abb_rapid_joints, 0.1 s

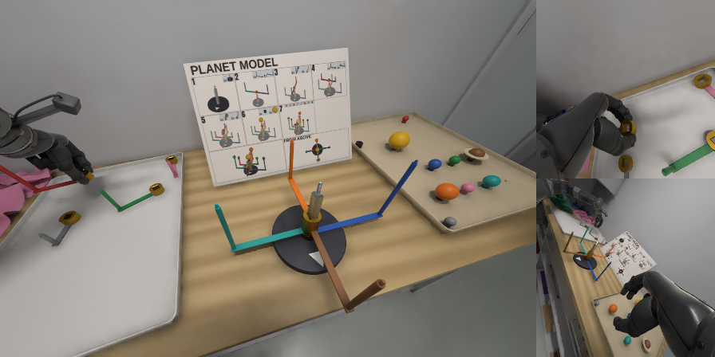R joints 22 100 36 75 143 -98 -50, 433 -465 1011, 16 27 -95, 47 82 31, 42, tips 15 18 124, 24 75 125, 6 75 125, -10 40 66, -21 39 60. L joints 145 79 -105 106 67 -91 65, 541 483 844, 0 0 -100, -74 -68 0, 24, tips 15 -26 124, 24 -64 125, 6 -66 126, -10 -41 58, -21 -40 53. Torso joints 69. Base. Head 6 23. Camera 275 9 1117, 71 9 -70, 9 -100 -4
T_ROB_R: MoveAbsJ [21.6,100.0,35.7,74.9,143.1,-97.5,-50.3], vmax, fine, tool0;
T_ROB_R: g_MoveTo 42.0;
T_ROB_R: Set_thumb [15.0,18.0,124.4];
T_ROB_R: Set_index [23.6,75.3,125.4];
T_ROB_R: Set_middle [6.0,74.8,125.3];
T_ROB_R: Set_ring [-9.7,40.2,66.2];
T_ROB_R: Set_little [-21.4,39.0,59.7];
T_ROB_L: MoveAbsJ [145.4,79.0,-105.1,106.0,66.5,-90.9,65.3], vmax, fine, tool0;
T_ROB_L: g_MoveTo 24.0;
T_ROB_L: Set_thumb [15.3,-26.2,124.1];
T_ROB_L: Set_index [24.1,-63.9,125.1];
T_ROB_L: Set_middle [6.5,-66.4,125.7];
T_ROB_L: Set_ring [-9.7,-40.9,58.3];
T_ROB_L: Set_little [-21.2,-39.7,52.7];
Set_torso [68.7];
Set_base [0.0,0.0,0.0];
Set_head [5.7,22.9];

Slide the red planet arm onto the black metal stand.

T_ROB_R: g_MoveTo 41.8;
T_ROB_R: Set_thumb [15.2,17.9,124.4];
T_ROB_R: Set_index [23.6,75.4,125.4];
T_ROB_R: Set_middle [6.0,75.0,125.4];
T_ROB_R: Set_ring [-9.7,40.2,66.8];
T_ROB_R: Set_little [-21.2,38.9,60.0];
T_ROB_L: MoveAbsJ [151.9,74.4,-105.6,106.6,71.0,-97.0,67.4], vmax, fine, tool0;
T_ROB_L: g_MoveTo 8.6;
T_ROB_L: Set_thumb [17.3,-49.2,117.1];
T_ROB_L: Set_index [22.2,-52.9,121.6];
T_ROB_L: Set_middle [5.4,-53.9,120.2];
T_ROB_L: Set_ring [-9.7,-41.6,56.9];
T_ROB_L: Set_little [-21.0,-40.4,51.6];
Set_base [-0.1,0.0,0.0];
